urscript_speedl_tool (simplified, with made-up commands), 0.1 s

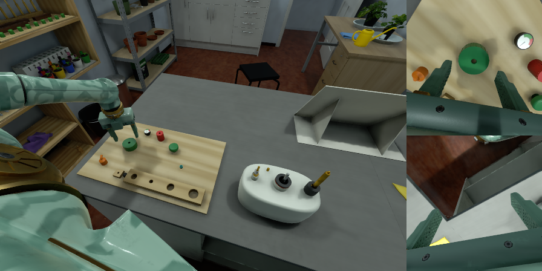R 369 410 -57, 0 100 0, -82 0 57, 110. L -313 521 476, 1 100 -1, 97 0 26, 69. Base. Head 35 47. Camera 598, 0 74 68, 100 0 0

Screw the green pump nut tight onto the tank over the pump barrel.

right: speedl(in_tool([0.000, 0.000, 0.000, 0.00, 0.00, 0.00]), a=5)
right: rq_move(0)
left: speedl(in_tool([-0.002, -0.002, 0.024, 0.02, 0.04, -0.07]), a=5)
left: rq_move(94)
set_base([0.000, 0.000, 0.00])
set_head([0.00, 0.00])
